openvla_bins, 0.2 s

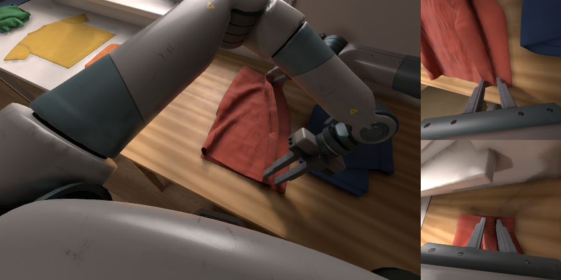R 264 -269 738, -26 -10 96, 76 59 27, 29. L 186 110 518, -49 56 67, 82 55 14, 32. Base. Camera 536, 0 -51 -86

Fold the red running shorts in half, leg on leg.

134 131 126 128 128 128 59 134 131 126 126 134 124 64 128 128 128
